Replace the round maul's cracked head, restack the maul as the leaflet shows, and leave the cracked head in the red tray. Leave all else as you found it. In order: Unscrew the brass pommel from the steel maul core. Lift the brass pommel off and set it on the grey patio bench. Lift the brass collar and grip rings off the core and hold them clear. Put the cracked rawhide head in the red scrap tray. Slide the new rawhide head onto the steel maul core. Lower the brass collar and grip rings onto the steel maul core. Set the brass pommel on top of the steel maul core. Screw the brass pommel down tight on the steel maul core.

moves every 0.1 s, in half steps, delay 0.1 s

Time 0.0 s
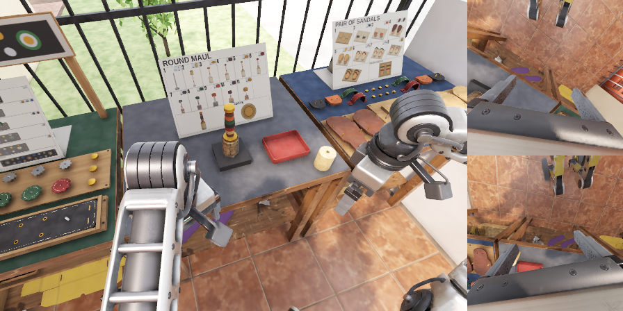C552 R562611306500600500425500434110e627578284 L475610283500600500425500434110e480576215

hold
R500496500 L500496500
R500484500e500484500 L500484500e500484500
R500470500e500468500 L500470500e499468498
R500458500e500458500 L500458500e500458500
R500450500e497456499 L500450500e502458504
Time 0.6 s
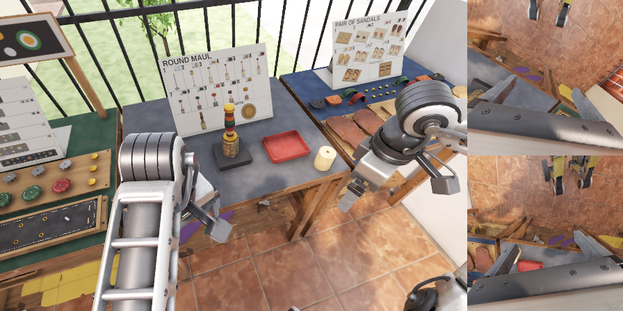C552 R562607306500600500425500434110e627575284 L475606283500600500425500434110e480573215

R500450500e497456499 L500450500e502458504
R500454500e497456499 L500454500e501458502
R500458500e500458500 L500458500e500458500
R500460500e500458500 L500460500e500458500
R500460500e500460500 L500460500e500458500
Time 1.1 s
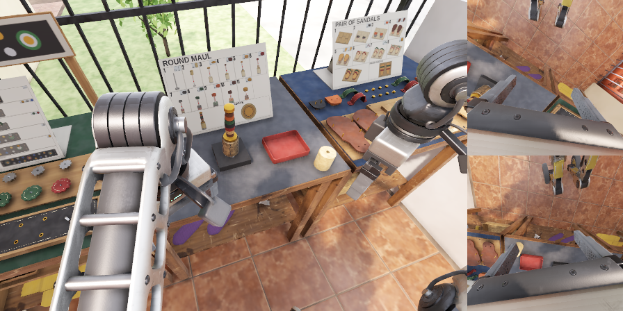C552 R562593306500600500425500434110e626563284 L475592283500600500425500434110e481561215

R500460500e500460500 L500460500e500460500
R500460500e500460500 L500460500e500460500
R500462500e500460500 L500462500e500460500
R500468500e503462501 L500468500e498460496
R500480500e504472503 L500480500e495466496
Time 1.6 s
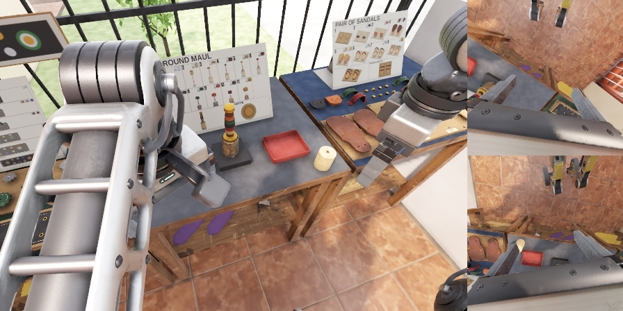C552 R562582306500600500425500434110e626552284 L475581283500600500425500434110e481550215

hold
R500500500 L500500500
hold
hold
hold
R493496508501504511500 L487500500
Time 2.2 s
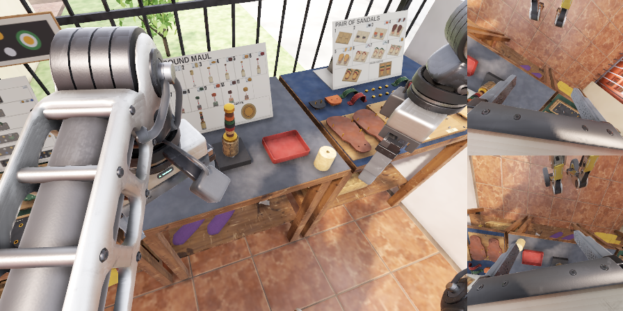C552 R562581306500600500425500434110e627548284 L475580283500600500425500434110e480546214

R485494519504510525500 L470502498502502499490e475512500
R474486537506518545500 L443506495503502501500
R465476553506526565495 L420510491503502501485
R459458568503532585500 L401518486
R458442578498534597500 L388526479500500500490
